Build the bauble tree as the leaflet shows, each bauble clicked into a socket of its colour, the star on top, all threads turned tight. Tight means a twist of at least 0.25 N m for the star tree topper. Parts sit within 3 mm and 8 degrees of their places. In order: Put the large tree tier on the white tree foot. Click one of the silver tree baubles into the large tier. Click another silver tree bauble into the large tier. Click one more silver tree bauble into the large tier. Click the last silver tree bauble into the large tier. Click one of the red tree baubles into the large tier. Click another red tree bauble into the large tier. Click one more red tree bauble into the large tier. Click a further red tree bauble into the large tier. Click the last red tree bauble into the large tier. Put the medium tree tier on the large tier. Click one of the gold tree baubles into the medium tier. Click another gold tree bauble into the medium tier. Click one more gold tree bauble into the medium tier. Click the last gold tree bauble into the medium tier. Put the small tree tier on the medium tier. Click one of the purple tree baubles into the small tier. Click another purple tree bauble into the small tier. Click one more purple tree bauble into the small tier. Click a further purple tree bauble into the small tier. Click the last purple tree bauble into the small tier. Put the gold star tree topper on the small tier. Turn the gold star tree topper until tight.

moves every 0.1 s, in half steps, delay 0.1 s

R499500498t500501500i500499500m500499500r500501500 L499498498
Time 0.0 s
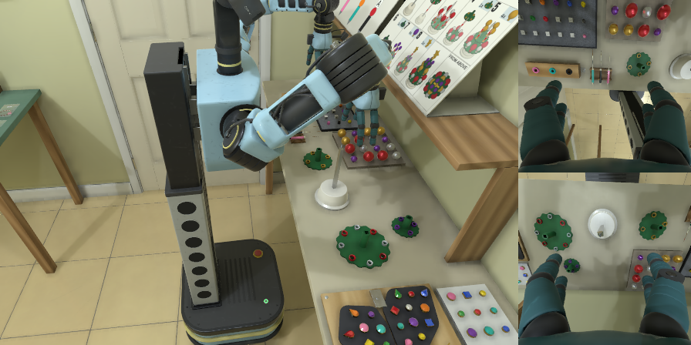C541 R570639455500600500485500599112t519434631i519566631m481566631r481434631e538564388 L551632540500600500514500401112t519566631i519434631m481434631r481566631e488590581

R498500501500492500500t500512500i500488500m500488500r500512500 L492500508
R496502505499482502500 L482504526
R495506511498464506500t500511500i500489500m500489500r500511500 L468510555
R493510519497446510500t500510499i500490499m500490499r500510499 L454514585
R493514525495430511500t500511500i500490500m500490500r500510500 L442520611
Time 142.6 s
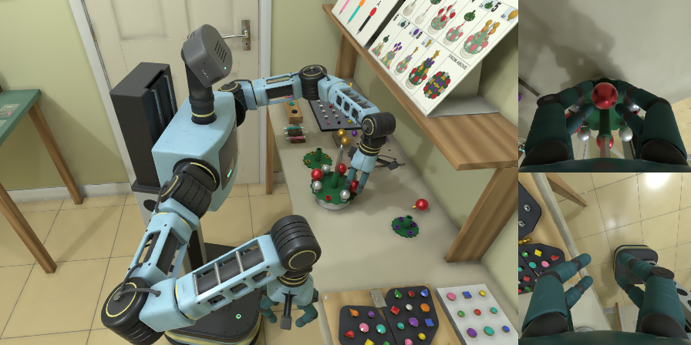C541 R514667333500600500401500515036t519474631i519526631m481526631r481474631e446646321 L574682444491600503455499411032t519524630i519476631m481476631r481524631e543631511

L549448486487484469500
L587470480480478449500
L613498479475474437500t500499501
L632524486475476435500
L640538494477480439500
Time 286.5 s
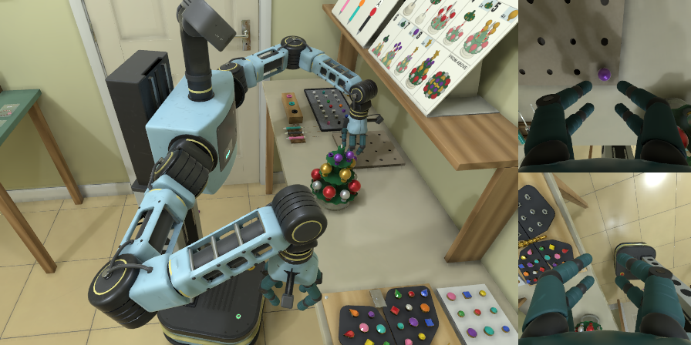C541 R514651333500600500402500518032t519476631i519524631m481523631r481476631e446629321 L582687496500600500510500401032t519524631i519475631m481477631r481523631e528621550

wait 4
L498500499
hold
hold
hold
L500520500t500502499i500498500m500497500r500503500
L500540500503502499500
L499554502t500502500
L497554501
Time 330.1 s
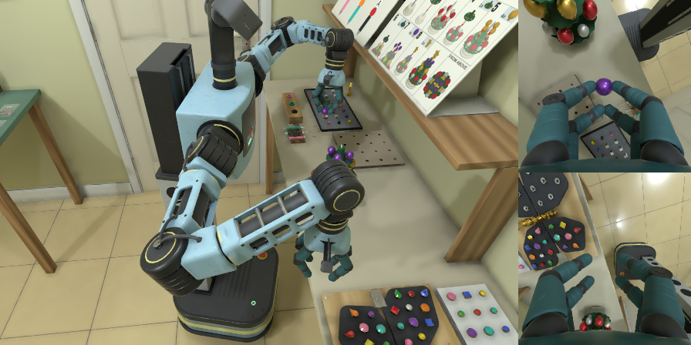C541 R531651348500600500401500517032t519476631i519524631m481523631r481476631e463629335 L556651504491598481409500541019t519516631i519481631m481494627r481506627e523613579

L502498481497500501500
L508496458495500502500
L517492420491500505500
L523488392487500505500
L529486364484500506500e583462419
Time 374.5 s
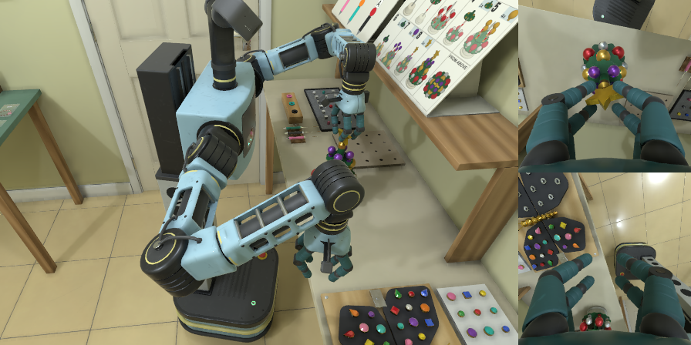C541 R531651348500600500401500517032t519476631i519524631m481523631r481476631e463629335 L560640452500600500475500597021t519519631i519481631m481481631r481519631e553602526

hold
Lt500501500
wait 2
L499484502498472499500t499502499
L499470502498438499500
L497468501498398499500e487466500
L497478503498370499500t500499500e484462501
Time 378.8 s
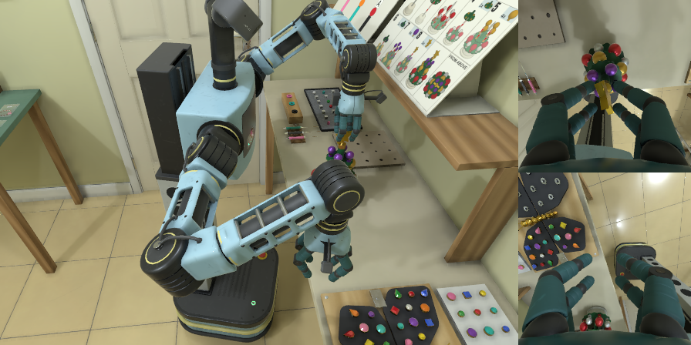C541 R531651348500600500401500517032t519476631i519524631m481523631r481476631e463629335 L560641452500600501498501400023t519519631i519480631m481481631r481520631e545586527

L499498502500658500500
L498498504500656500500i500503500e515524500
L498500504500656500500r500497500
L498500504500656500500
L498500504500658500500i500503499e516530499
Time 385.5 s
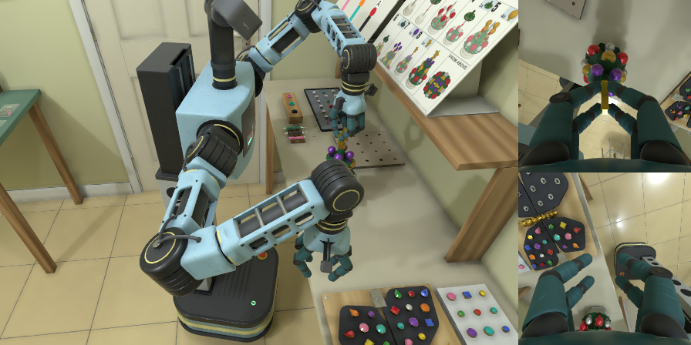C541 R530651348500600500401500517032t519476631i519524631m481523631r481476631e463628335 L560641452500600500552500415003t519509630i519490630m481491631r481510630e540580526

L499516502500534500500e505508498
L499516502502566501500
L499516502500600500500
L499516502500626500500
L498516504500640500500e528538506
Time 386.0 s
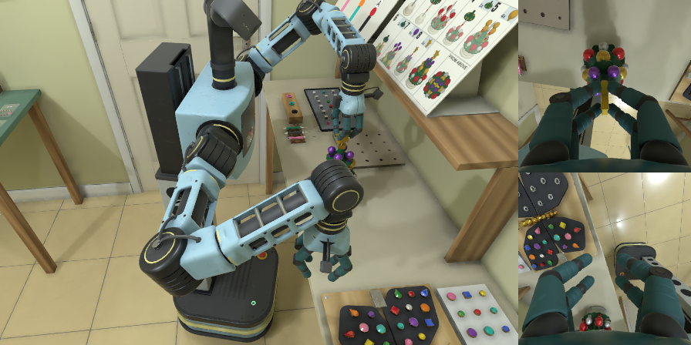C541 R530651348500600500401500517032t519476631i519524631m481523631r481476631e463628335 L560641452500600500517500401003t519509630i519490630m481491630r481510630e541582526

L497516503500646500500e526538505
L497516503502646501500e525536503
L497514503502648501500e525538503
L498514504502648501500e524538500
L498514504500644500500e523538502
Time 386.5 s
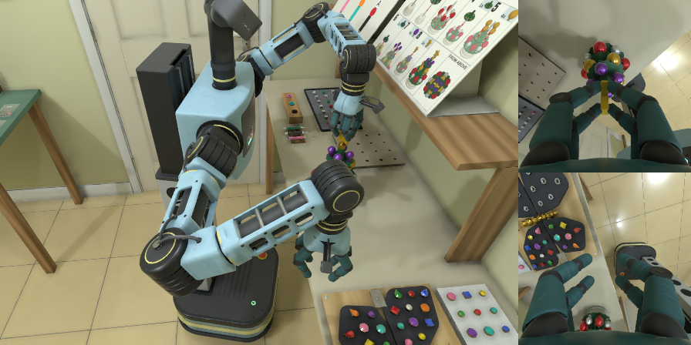C541 R531651348500600500401500517032t519476631i519524631m481523631r481476631e463628335 L560641451500600500427500432003t519509630i519490630m481491630r481510630e546588527

L498514504499636502500e521534498
L498514504499616502500
L498514504501588503500
L498514504500556500500
L498514504500530500500
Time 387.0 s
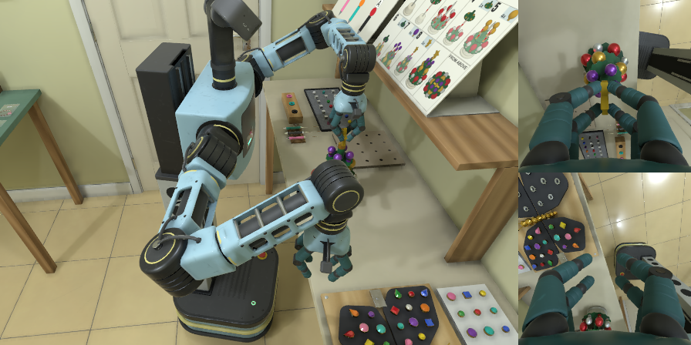C541 R530651348500600500401500517032t519476631i519524631m481523631r481476631e463628335 L560641451500600500400500507003t519509630i519490630m481491630r481510630e550594527

hold
hold
hold
hold
L498514504502518501500
L498514504502538501500
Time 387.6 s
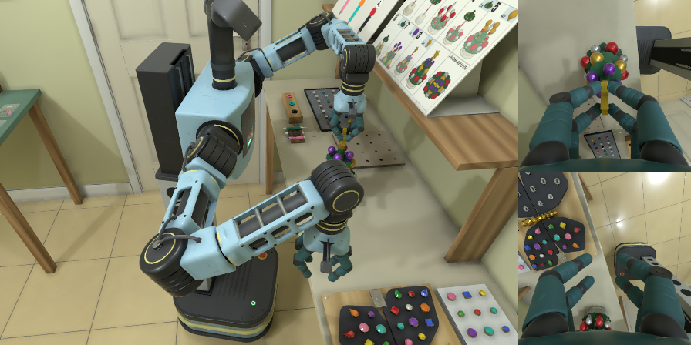C541 R530651348500600500401500517032t519476631i519524631m481523631r481476631e463628335 L560641451500600500401500516003t519509630i519490630m481491630r481510630e550595527

L498514504502568501500
L498514504501592503500
L498514504501608503500e512524499
L498514504502614501500e512526499
L498514504500612500500e510522498
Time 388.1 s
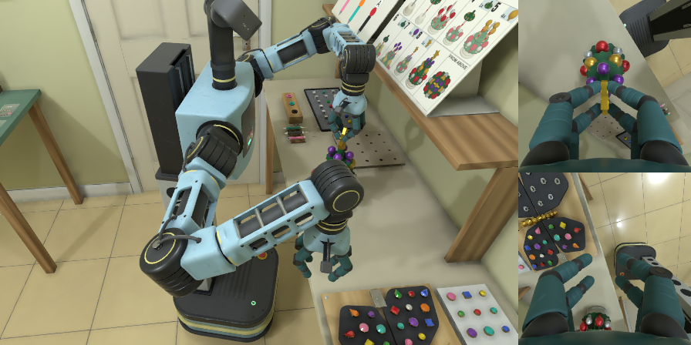C541 R530651348500600500401500517032t519476631i519524631m481523631r481476631e463628335 L560641451500600500422500563003t519509630i519490630m481491630r481510630e552598527

L498514504500604500500e510522498
L498514504502582501500
L499514502502560501500
hold
hold
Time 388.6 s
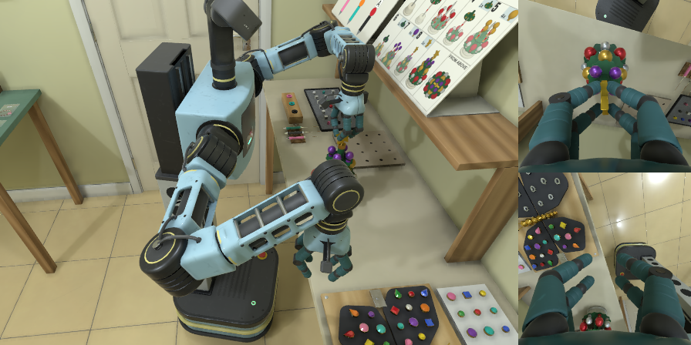C541 R530651348500600500401500517032t519476631i519524631m481523631r481476631e463628335 L560641451500600500471500596003t519509630i519490630m481492630r481511630e553601527

hold
hold
L500514504500504500500
hold
hold
hold
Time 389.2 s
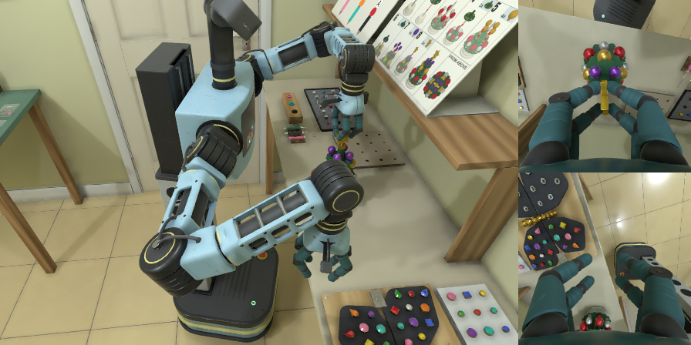C541 R530651348500600500401500517032t519476631i519524631m481523631r481476631e463628335 L560641451501600500475500597003t519509629i519490630m481492630r481511630e553601527

L498508504502496501500t500486494i500521489m500521489r500479489
L498502504502490501500t500501500i500501500m500501500r500501500
L499502502502490501500t500502500i500498500m500498500r500502500
Lt500504500i500496500m500496500r500504500
L498502504t500506500i500493500m500492500r500506500
Lt500508501i500493500m500490500r500507500
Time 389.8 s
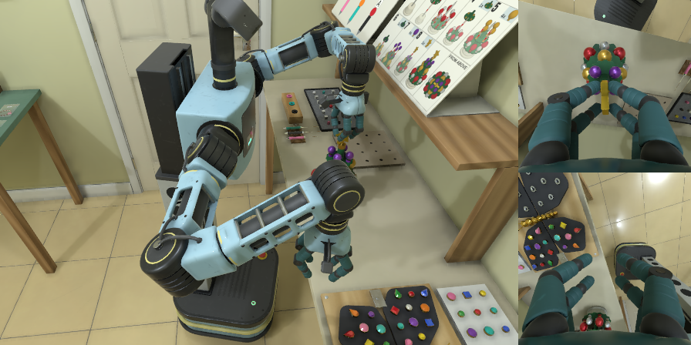C541 R531651348500600500401500517032t519476631i519524631m481523631r481476631e463628335 L560641451500600501470500595008t519512630i519487631m481489631r481514631e553601526

Li500495500m500493500r500504500
Lt499503500i500498500
Lt499501500
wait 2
L498480504500494500500
L498464504500484500500
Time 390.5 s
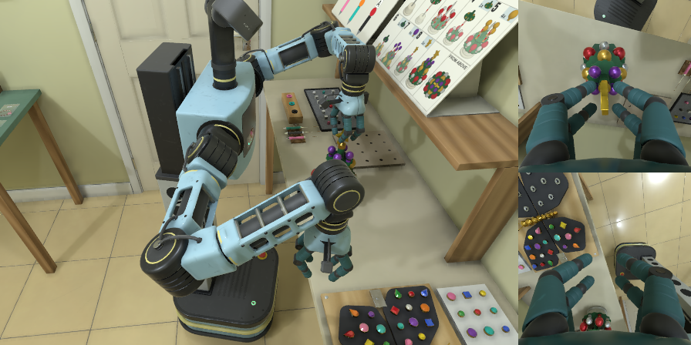C541 R531651348500600500401500517032t519476631i519524631m481523631r481476631e463628335 L560641452500600501470499595022t518519631i519481631m481481631r481519631e553601526

L499464502500446500500
L497476501498406499500e487472499
L497490501498374499500e486470502
L498496504498360499500e485470504
L498498504500356500500
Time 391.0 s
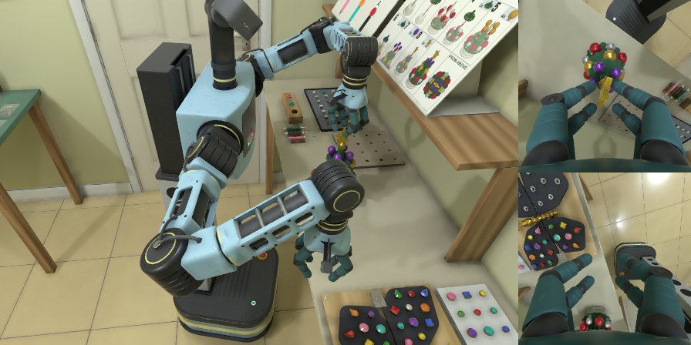C541 R531651348500600500401500517032t519476631i519524631m481523631r481476631e463629335 L560636452500600501441499581022t518519631i519481631m481481631r481519631e551596526

L498500504500354500500
L499500502500354500500e482470501
L497500501498354499500
L499498502498354499500
L497498503498354499500e478466501
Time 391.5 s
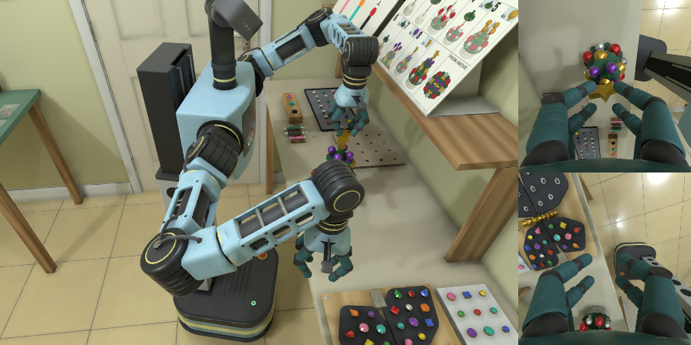C541 R531651348500600500401500517032t519476631i519524631m481523631r481476631e463629335 L560636452499600501401500484022t518519631i519481631m481481631r481519631e548591527

L498498504500354500500
L498500504500354500500
L498500504500354500500e474466495
L497500503500356500500
L497498501500366500500
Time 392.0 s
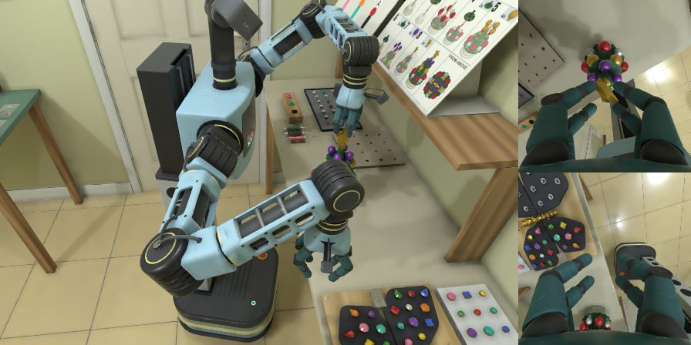C541 R531651348500600500401500517032t519476631i519524631m481523631r481476631e463629335 L560636452499600500462500408022t518519631i519481631m481481631r481519631e543584527

L497500501500384500500
L499508502501420498500
L498520504
L498524504
L498524504
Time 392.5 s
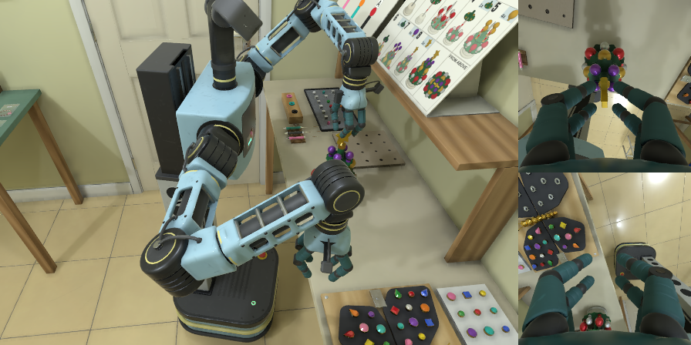C541 R531651348500600500401500517032t519476631i519524631m481523631r481476631e463629335 L560638451500600500533500406022t518519631i519481631m481481631r481519631e539580526

L499516502
hold
hold
hold
hold
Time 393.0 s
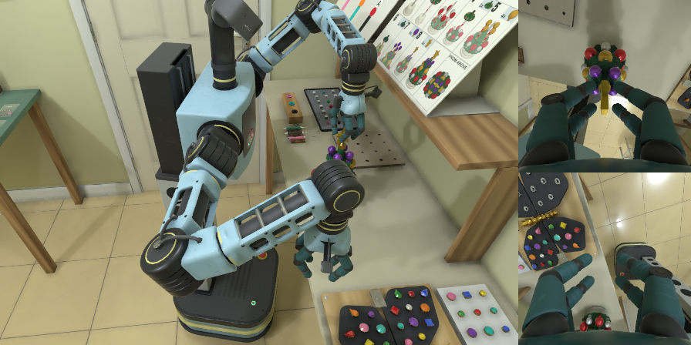C541 R531651348500600500401500517032t519476631i519524631m481523631r481476631e463629335 L560641452500600500534500406022t518519631i519481631m481481631r481519631e540580526

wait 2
Lt500496500i500504500m500504500r500496500
hold
Li500504500m500504500
Lt500496500i500504500m500504500r500496500
Lt500496500i500504500m500504500r500496500
Lt500496500i500504500m500504500
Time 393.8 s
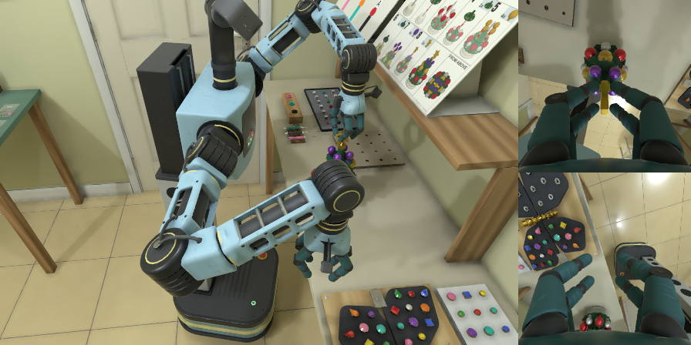C541 R531651348500600500401500517032t519476631i519524631m481523631r481476631e463629335 L560641452500600500534500406012t518514631i519486631m481485631r481515631e540580526

Lt500496500i500504500m500504500r500496500
Lt500496500i500504500m500504500r500496500
Lt500501500i500499500m500499500
Lt500495498i500509497m500509497r500492497
Lt500484492i500525487m500524487r500477488
Lt500475485i500537474m500537474r500465475
L497502503t500474484i500538471m500538472r500463472
L497506503
L497510503497500501500e500498500
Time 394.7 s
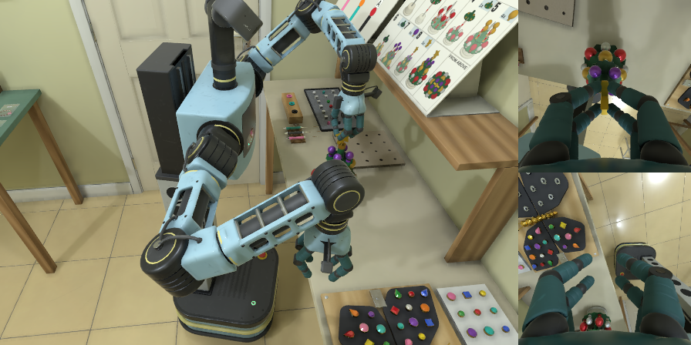C541 R531651348500600500401500517032t519476631i519524631m481523631r481476631e463629335 L560641452500600500534500406003t518510630i519490631m481490630r481510630e540580526

L497512503
L497514503499510502500
L497514503500524500500
L497514503502548501500
L497514503500574500500
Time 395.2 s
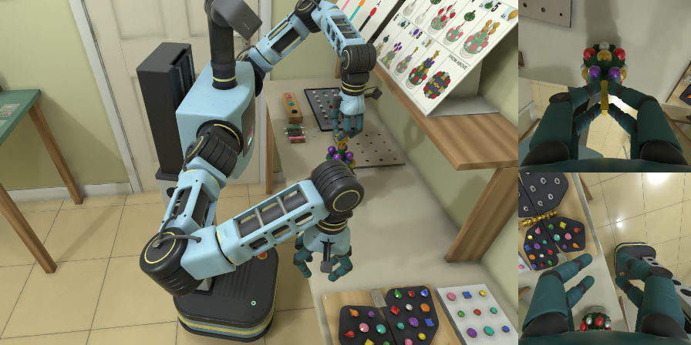C541 R531651348500600500401500517032t519476631i519524631m481523631r481476631e463628335 L560641451500600499528499404003t518509629i519490630m481491630r481510630e540580526

L497512503500592500500
L498512504500598500500
L497512503502588501500e517524501
L497512503502568501500e513518500
L497512503502546501500e507512499
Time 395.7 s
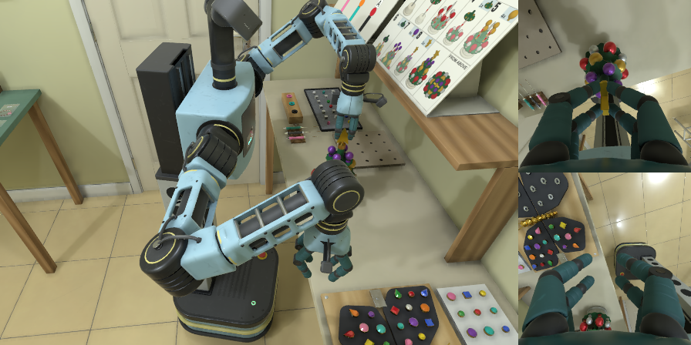C541 R531651348500600500401500517032t519476631i519524631m481523631r481476631e463628335 L560641451500600500472500404003t518508629i519489630m481492630r481511630e544585527

hold
hold
hold
hold
L498506504499496502500t500482490i500531480m500527482r500469481
L498502504499490502500t500494497i500512495m500510495r500489495
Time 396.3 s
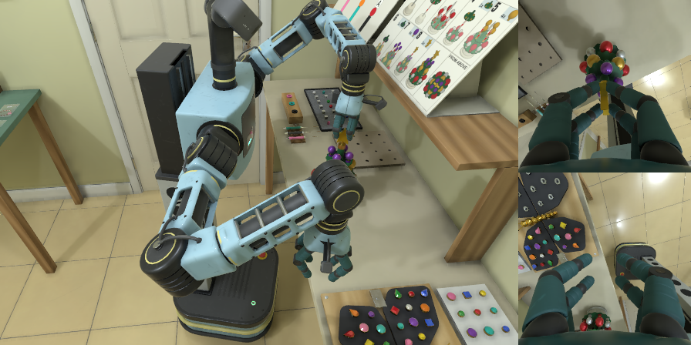C541 R531651348500600500401500517032t519476631i519524631m481523631r481476631e463629335 L560641451500600500459500409003t519508629i519489631m481492629r481511630e544585527

L498500504500490500500t500501500i500499500m500499500r500501500
L497500503500494500500t500503500i500497500m500497500r500503500
L497502503t500504500i500495500m500496500r500505500
Lt500518501i500482500m500481500r500517500
Lt500524501i500479500m500475500r500520500
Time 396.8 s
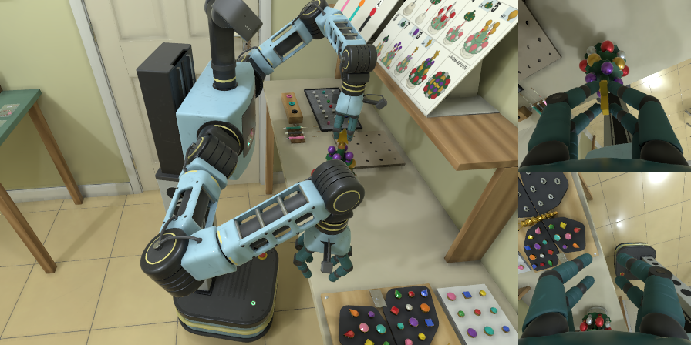C541 R531651348500600500401500517032t519476631i519524631m481523631r481476631e463629335 L560641451499600500465500406010t519511629i519486631m481489630r481515631e544585527

L498496504t500518501i500484500m500481501r500516500
L498476504i500492500r500508500
L499456508i500498500
L496442538502500501500
L495438574501500503500
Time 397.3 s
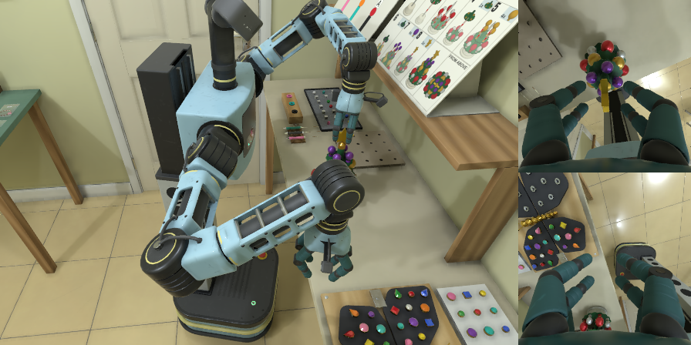C541 R531651348500600500401500517032t519476631i519524631m481523631r481476631e463629335 L560639452499600500464500407049t519533631i519467631m481467631r481533631e543585527

L495446612e473496593
L499458633e467504610
L500472625500500500500e467510601
L501484604501500498500
L502492564
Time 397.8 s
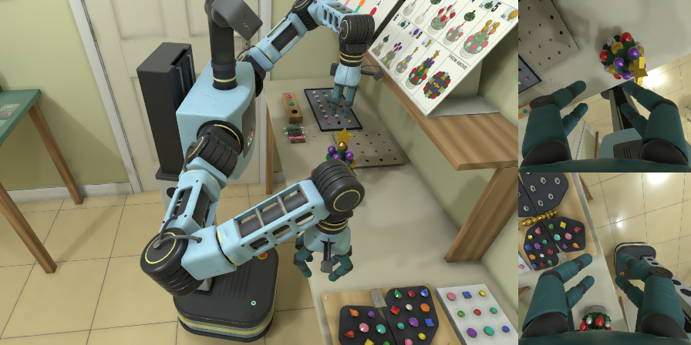C541 R531651348500600500401500517032t519476631i519524631m481523631r481476631e463628335 L560629471499600499464499407049t519533631i519467631m481467631r481533631e538584544

L500496535
hold
hold
hold
hold
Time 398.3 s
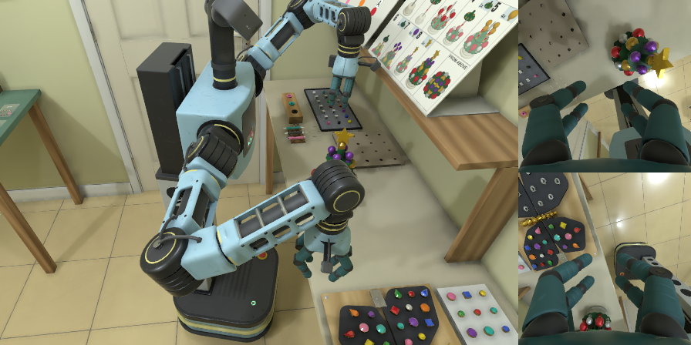C541 R531651348500600500401500517032t519476631i519524631m481523631r481476631e463628335 L560628479499600500464500407049t519533631i519467631m481467631r481533631e536586551

hold
hold
hold
hold
hold
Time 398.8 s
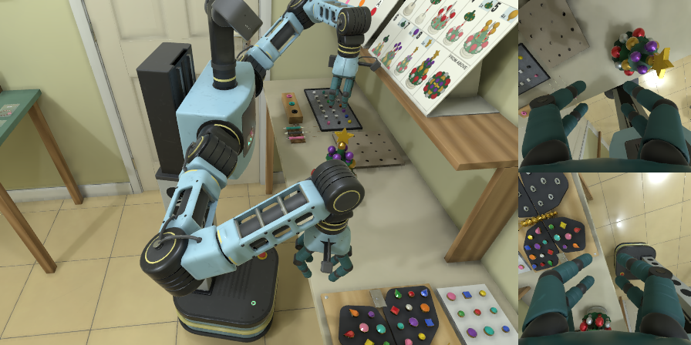C541 R531651348500600500401500517032t519476631i519524631m481523631r481476631e463628335 L560628479499600500464500407049t519533631i519467631m481467631r481533631e536586551

hold
hold
hold
hold
hold
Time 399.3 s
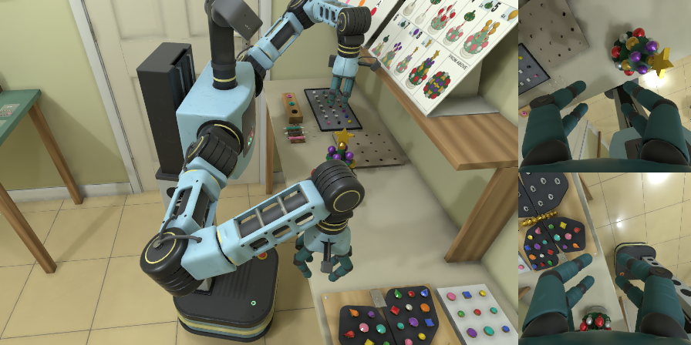C541 R531651348500600500401500517032t519476631i519524631m481523631r481476631e463628335 L560628479499600500464500407049t519533631i519467631m481467631r481533631e536586551

done
